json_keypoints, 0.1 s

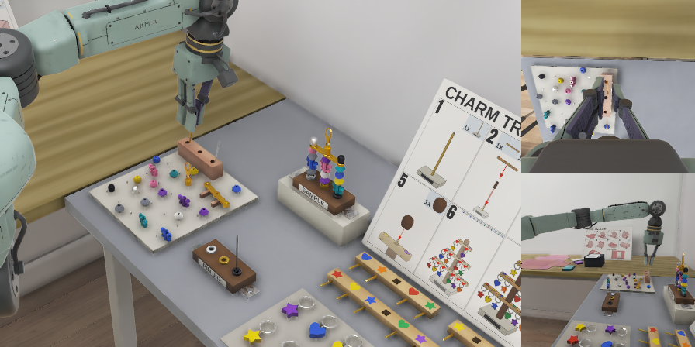R 824 141 93, -7 14 -99, 96 -25 -10, 13. Base. Camera -168 -657 935, 67 43 -61, 56 -83 2
{"arm": {"points": [831.8, 123.6, 211.7, 808.0, 144.8, 94.9, 839.8, 136.7, 91.6]}, "base": [0.0, 0.0, 0.000]}

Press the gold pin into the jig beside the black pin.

{"arm": {"points": [830.6, 125.4, 200.7, 806.9, 146.7, 83.9, 838.7, 138.6, 80.6]}, "base": [-0.2, 0.0, 0.000]}
